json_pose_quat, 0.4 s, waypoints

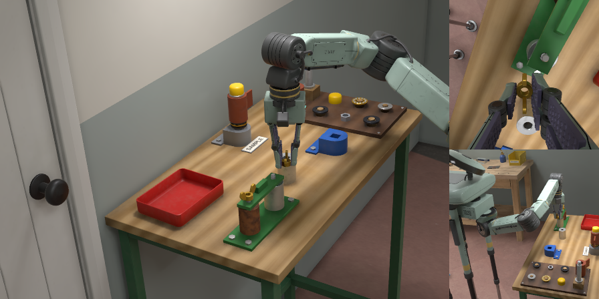R 591 257 115, 0 0 -100, 85 53 0, 19. Base. Camera -223 1352 867, 59 -65 -47, -76 -64 -7
{"arm": {"position": [0.591, 0.257, 0.115], "rotation": [0.002, 0.485, 0.874, 0.002], "gripper": 0.019}, "base": [0.000, 0.000, 0.000]}

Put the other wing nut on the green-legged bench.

{"arm": {"position": [0.589, 0.156, 0.067], "rotation": [-0.001, 0.565, 0.825, -0.002], "gripper": 0.000}}
